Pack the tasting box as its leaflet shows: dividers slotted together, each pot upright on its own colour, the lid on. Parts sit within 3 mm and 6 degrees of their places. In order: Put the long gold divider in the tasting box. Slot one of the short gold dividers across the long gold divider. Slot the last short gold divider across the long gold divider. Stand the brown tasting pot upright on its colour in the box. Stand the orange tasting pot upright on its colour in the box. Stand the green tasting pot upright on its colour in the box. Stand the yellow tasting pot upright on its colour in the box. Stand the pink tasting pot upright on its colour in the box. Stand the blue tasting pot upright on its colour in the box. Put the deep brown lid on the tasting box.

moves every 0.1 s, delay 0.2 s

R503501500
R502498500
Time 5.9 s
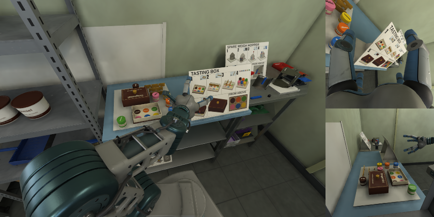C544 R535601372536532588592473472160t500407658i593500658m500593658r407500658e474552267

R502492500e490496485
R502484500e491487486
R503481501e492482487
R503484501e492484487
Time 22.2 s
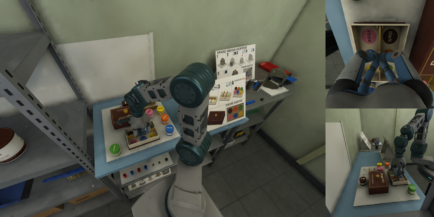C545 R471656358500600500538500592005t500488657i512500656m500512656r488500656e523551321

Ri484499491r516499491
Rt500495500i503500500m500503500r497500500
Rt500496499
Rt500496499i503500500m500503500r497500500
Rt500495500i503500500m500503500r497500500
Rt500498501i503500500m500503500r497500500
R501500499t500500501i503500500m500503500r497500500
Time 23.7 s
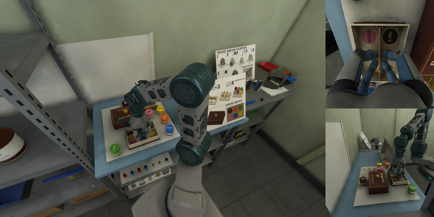C545 R471656358500600500538500592017t500482658i518500657m500518657r482500657e523551321

R503473508
R504475519
R506482533
R508489543
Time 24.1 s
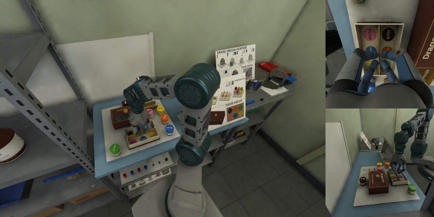C545 R471647360499600500538500593017t500482658i518500657m500518657r482500657e526551320

R509495547
R508498548
R508500548
R509501548
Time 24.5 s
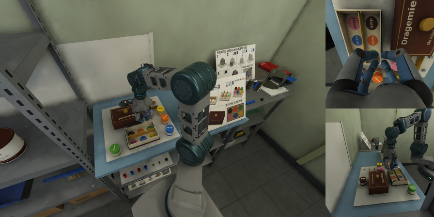C545 R474643379500600499538501592017t500482658i518500657m500518657r482500657e521553328

R509501548
R509501548
R509502547
R508503545502501499500
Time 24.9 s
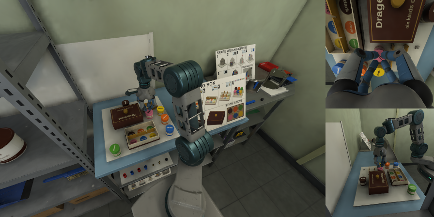C545 R477643400500600499538501593017t500482658i518500657m500518657r482500657e516558341

R507505540
R506506532501500500500
R505509522
R503511513
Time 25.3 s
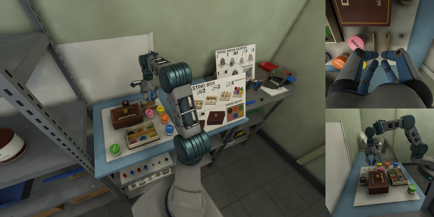C545 R480644419500600499539501592017t500482658i518500657m500518657r482500657e512566354

R501509504
hold
R501501498
hold
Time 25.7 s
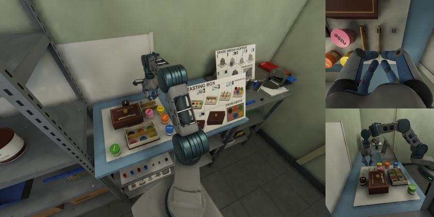C545 R481647424500600499538500592017t500482658i518500657m500518657r482500657e511569357

R501501498t500494500i506500500m500506500r494500500
R501506497t500491500i508500500m500508500r492500500
R502512497
R502518498
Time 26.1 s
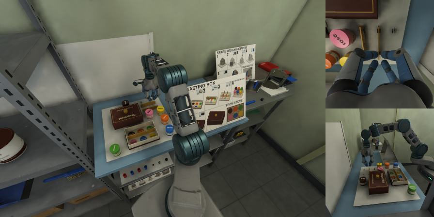C545 R481648424500600500538500592026t500477658i522500657m500522657r478500657e511569357

R502520498i502500500m500502500r498500500
R501518498e497514511
R501513498
R501507498
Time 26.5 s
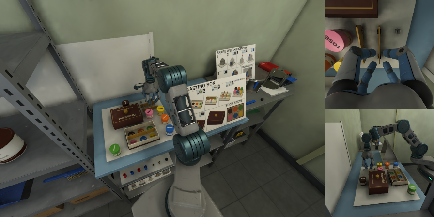C545 R481656424500600500538500592034t500473658i526500658m500526657r474500657e512571358

hold
R501501498
hold
hold
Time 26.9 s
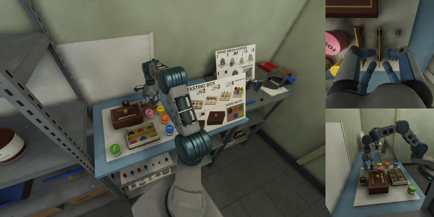C545 R481658424500600500538500592034t500473658i526500658m500526657r474500657e512571358

hold
Rt500505500i495500500m500495500r505500500
hold
Rt500506500i495500500m500495500r505500500
Rt500506500i495500500m500495500r505500500
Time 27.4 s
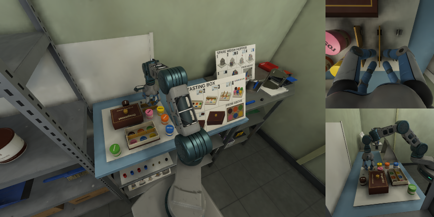C545 R481658424500600500538500592027t500477658i523500658m500523657r477500657e512571358

Rt500506500i495500500m500495500r505500500
Rt500506500i495500500m500495500r505500500
Rt500506500i495500500m500495500r505500500
Rt500506500i495500500m500495500r505500500
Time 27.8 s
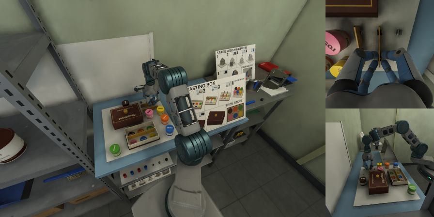C545 R481658424500600500538500592015t500484658i518500658m500518658r482500657e512571358

Rt500506500i495500500m500495500r505500500
Rt500500499i499500500m500499500r505500500
Rr505500500
Rt500506497i494500497m500494497r504500497
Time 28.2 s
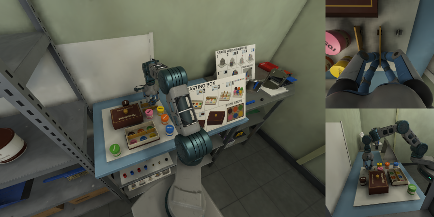C545 R481658424500600500538500592008t500488659i515500658m500515658r487500658e512571358

Rt500511496i486500494m500487494r510500494
Rt500515493i480500489m500481489r516500489
Rt500514493i480500489m500480489r518500489
Rm500481489r517500490
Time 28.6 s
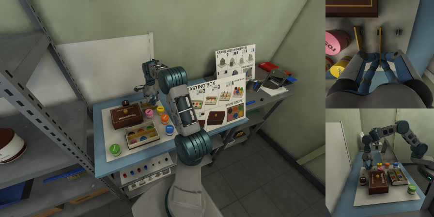C545 R481658424500600500538500592005t500489658i513500658m500513658r488500657e512571358

Rm500482490
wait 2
R501493499
R501485499
R501476497500498500500
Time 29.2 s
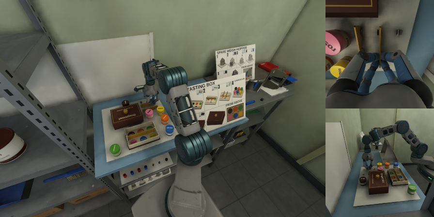C545 R481657424500600500538500592004t500489658i513500658m500513657r489500657e512571358

R499470494500495500500
R496468485500488500500
R493470474500480500500
R490481464500475500500
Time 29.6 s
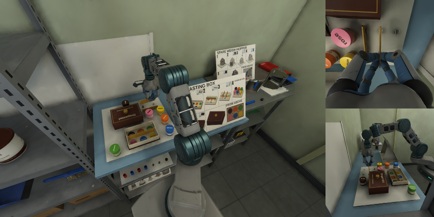C545 R480645421500600500530500595004t500489658i513500658m500513657r489500657e513567354

R488494459500473500500
R488501459500472500500
R489501461499472500500
R489500462499472500500
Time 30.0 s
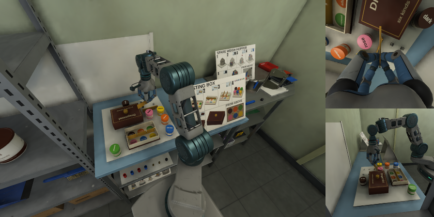C545 R475640405500600501491499600004t500489658i513500658m500513657r489500657e515560343

R489500462500472500500
R489500462500472500500
R489500462499473500500
R489501462499473500500
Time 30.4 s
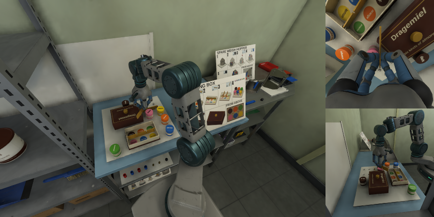C545 R470640390500600501451499587004t500489658i513500658m500513657r489500657e518556334

R489501461499472500500
R488500459500473500500
R487501459500475500500
R489506464500479500500
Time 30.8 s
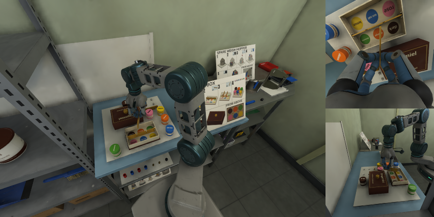C545 R465640373500600500421499561004t500489658i513500658m500513657r489500657e520553326

R492512471499484500500
R496515483499490500500
R499515493
R501509498500499500500e492507509
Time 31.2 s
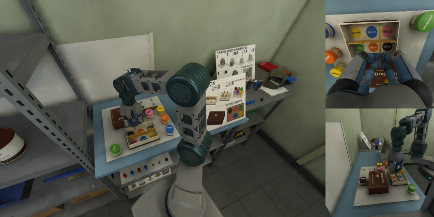C545 R461644362500600500408500539004t500489658i513500658m500513657r489500657e520552323

R502504499
hold
hold
R501503500499500500500i481499488m501482490r516499490
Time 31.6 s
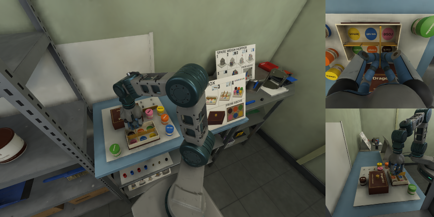C545 R461646361500600500408500538004t500489658i513500658m500513657r489500657e520553323

R502506500498499499500
R502509500
R501511499
R501510499
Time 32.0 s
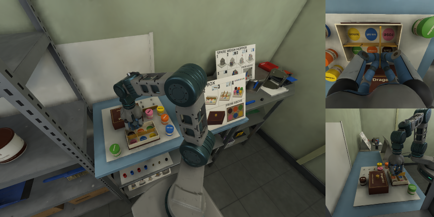C545 R462648361501600498407502538004t500489658i512500657m500512657r489500657e518554325

R501509500
hold
R501502499i481499488m501483490r516499490
Ri481499488m501483490r516499490
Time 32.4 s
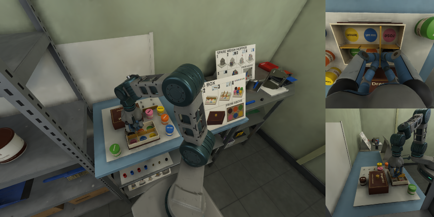C545 R462652362501600498407502538004t500489658i513500657m500512657r489500657e517554326

Ri481499488m501483490r516499490
Ri481499489m501483490r516499490
R501503499i481499489m501483490r516499490
R501505499i481499489m501483490r516499490
R501506499i481499489m501483491r516499491
R501506499i481499489m501483491r516499491
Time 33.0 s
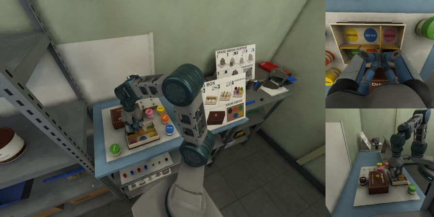C545 R462652361501600498407502538004t500490658i513500657m500512657r489500657e517554326

R501506499i481499489m501483491r516499491
R501507499i481498489m501483490r517498490
R501507499i481498489m501483490r517498490
R501506499i481498489m501483490r517498490
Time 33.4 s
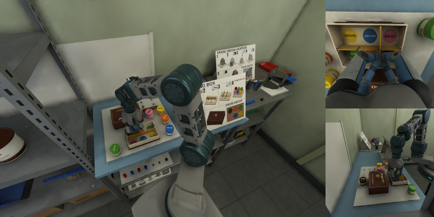C545 R462655361501600498407502538004t500489658i513500657m500512657r489500657e516555326

R501504499i481498489m501483490r517498490
Ri481498488m501483490r517498490
Ri481498488m501483490r517498490
R501501499i481498489m501483490r517498490
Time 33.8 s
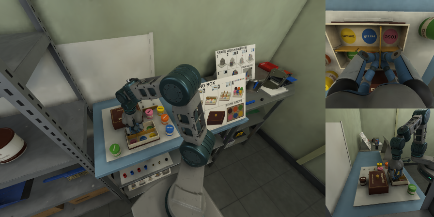C545 R462656361501600498407502538004t500489658i513500657m500512657r489500657e515555327

Ri481498489m501483490r517498490
Ri481498489m501483490r517498490
Ri481498489m501483490r517498490
Ri481498489m501483490r517498490
Ri481498489m501483490r517498490
Rt500496500i503500500m500503500r497500500
hold
Rt500496500i503500500m500503500r497500500
Rt500496499i503500500m500503500r497500500
Rt500496499i503500500m500503500r497500500
Rt500495500r497500500
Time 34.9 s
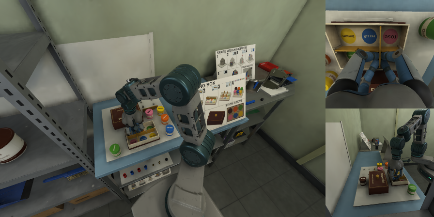C545 R462656361501600498407502538012t500485657i516500657m500516657r485500657e515555327

Rt500497501i501500500m500501500r497500500
Rt500499501r498500500
Rm500500501
Rt500500501i499500500r497500501
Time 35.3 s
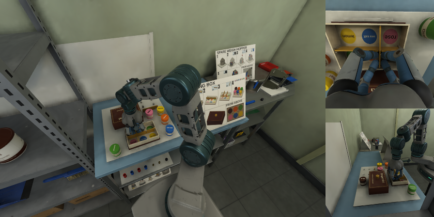C545 R462656361501600498407502538017t500481658i517500657m500517658r483500657e515555327

Rr497500502
Rt500501501
Rt500501500
Rt500501499i501500500m500501499r503500500
hold
Rm500501500r503500500
hold
Rr500500501
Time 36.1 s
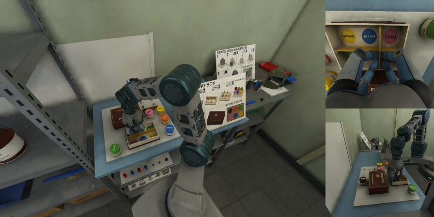C545 R462656361501600498407502538016t500483657i518500657m500517657r485500657e515555326

Rm500502501r499500500
Rr499500500
Rm500502501
Rm500503501
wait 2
R501489500t500490500i509500500m500510500r489500500
R503478502t500480500i524500500m500525499r477500500
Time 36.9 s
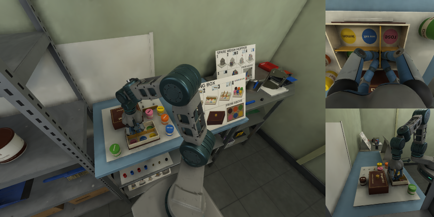C545 R462656361501600498407502538016t500483657i518500657m500518657r484500657e515555327

R512474510t500480500i521500500m500521499r478500500
R521477521i514500500m500513500
R530483532
R535488538
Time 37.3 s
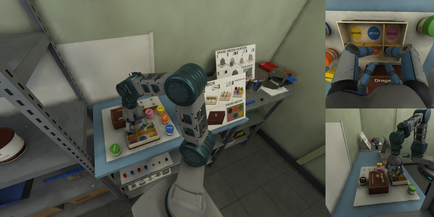C545 R466646366501600498407501538058t500462657i538500657m500539657r463500658e521553325

R537492539501500500500
R537494539
R537495539501500500500
R536496538
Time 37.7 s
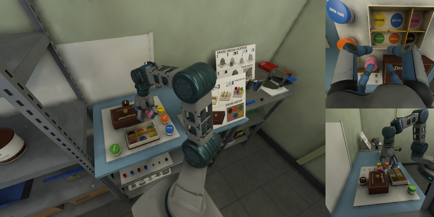C545 R481642383501600499407501538060t500461657i540500657m500540658r461500657e526554329

R533497534
R528499529501500500500
R520504521
R513508513
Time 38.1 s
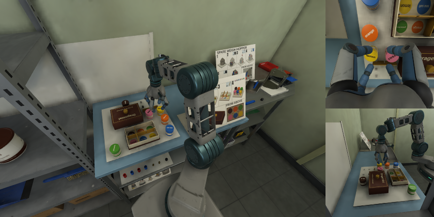C545 R494641398500600499407501537060t500461657i540500657m500540658r461500657e529556335

R506506505
R502503500
hold
R501501499501500500500
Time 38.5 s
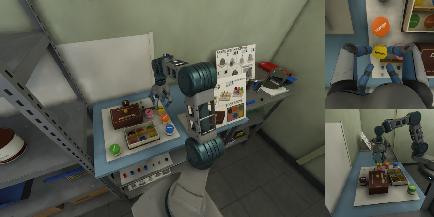C545 R497643402500600499407501537060t500461657i540500657m500540658r461500657e529557338

R501501499
hold
R501501498
R500506498
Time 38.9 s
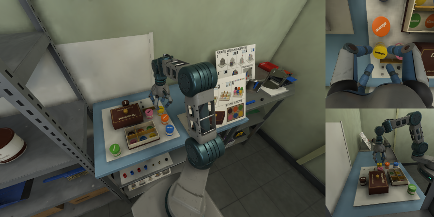C545 R497643402500600500407500537060t500461657i540500657m500540658r461500657e529557338

R500512498
R500517498
R501519498
R501518498
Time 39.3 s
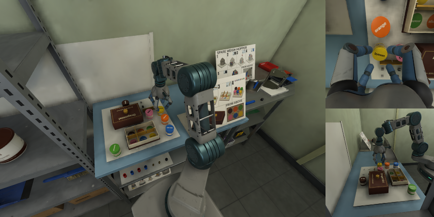C545 R497647402500600500407500537060t500461657i540500657m500540658r461500657e529558338

R501514499
R501507499
hold
hold
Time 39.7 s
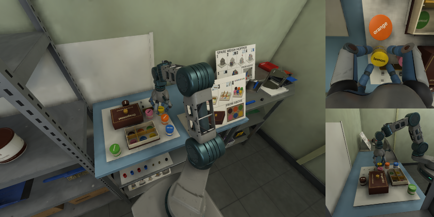C545 R497653402500600500407500537060t500461657i540500657m500540658r461500657e528559340

Rt500505500i495500500m500495500r505500500
R501501499
Rt500505500i495500500m500495500r505500500
Rt500505500i495500500m500495500r505500500
Rt500505500i495500500m500495500r505500500
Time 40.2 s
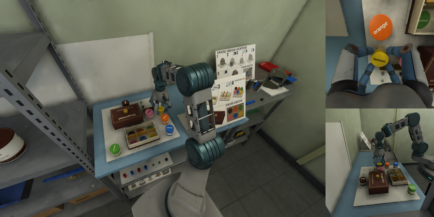C545 R497653402500600500407500537051t500466657i535500657m500536658r465500657e528559340

Rt500505500i495500500m500495500r505500500
Rt500501500i499500500m500498500r501500500
Rt500505498i492500497m500492497r508500497
Rt500509496i485500494m500485494r515500494
Rt500512495i481500492m500480492r519500492
Rm500481492
hold
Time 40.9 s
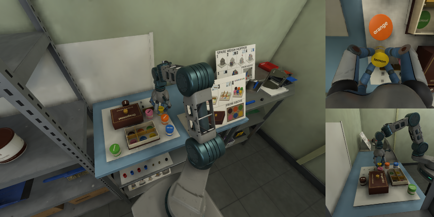C545 R497653402500600500407500537043t500470657i532500657m500532658r469500657e528559340

hold
R501496498
R501494499
R501499499
R501505499
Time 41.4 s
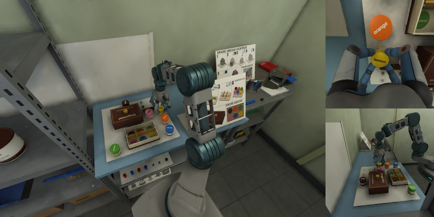C545 R497651402500600500407500537043t500470657i531500657m500531657r469500657e528558340

Re497508510
R501502499
hold
hold
